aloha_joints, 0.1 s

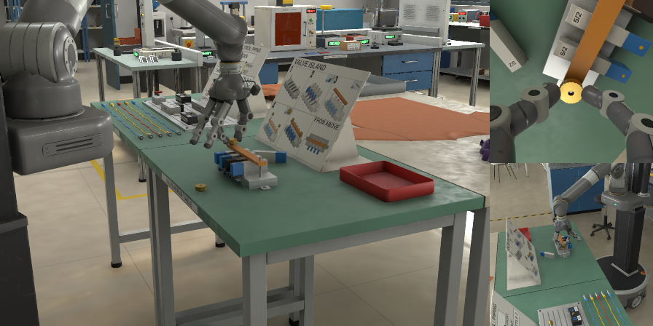R joints -43 56 -45 88 28 66 146, 660 148 893, 0 1 -100, -100 -1 0, 22, tips 0 -24 176, 30 112 167, 0 21 178, -30 110 169. Torso joints 787. Camera -410 -1048 1289, 65 70 -29, 73 -69 -1
[-0.759, 0.977, -0.793, 1.530, 0.486, 1.148, 2.541, 0.14, 0.000, -0.024, 0.176, 0.030, 0.112, 0.167, 0.000, 0.021, 0.178, -0.030, 0.110, 0.169, 0.787]

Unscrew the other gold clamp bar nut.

[-0.684, 0.923, -0.668, 1.530, 0.378, 1.088, 2.125, 0.05, 0.000, -0.014, 0.172, 0.030, 0.104, 0.172, 0.000, 0.007, 0.173, -0.030, 0.103, 0.173, 0.787]
